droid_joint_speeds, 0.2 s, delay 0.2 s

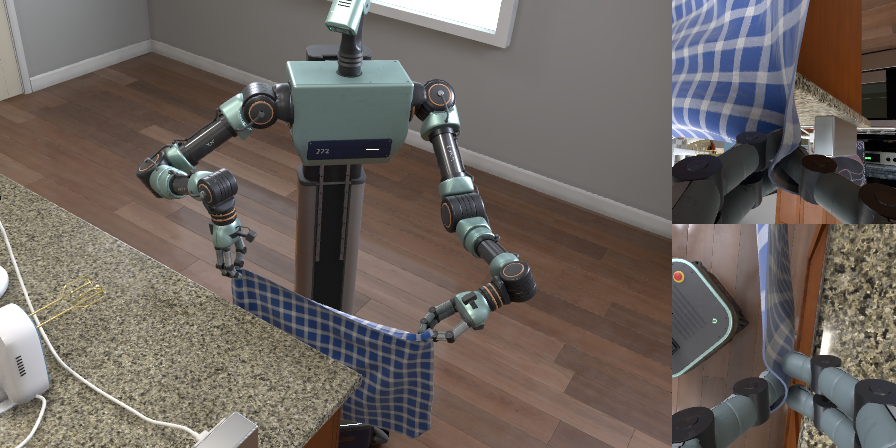R joints 3 56 129 69 -104 72, 389 -323 993, 8 15 -99, 82 -57 -2, 0, tips 0 -7 147, 12 7 148, -12 8 148. L joints 46 6 54 68 -88 -167, 678 82 1012, 17 -89 -42, 98 19 -1, 0, tips 0 7 145, 12 -1 147, -12 -3 147. Torso joints 739. Camera 1742 -362 2061, -81 17 -56, 17 98 6

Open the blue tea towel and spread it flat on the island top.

[0.00, 0.00, 0.00, 0.00, 0.00, 0.00, 1.00, 0.000, 0.000, 0.000, 0.000, 0.000, 0.000, 0.000, 0.000, 0.000, 0.00, 0.00, 0.00, 0.00, 0.00, 0.00, 1.00, 0.000, 0.000, 0.000, 0.000, 0.000, 0.000, 0.000, 0.000, 0.000, 0.000]
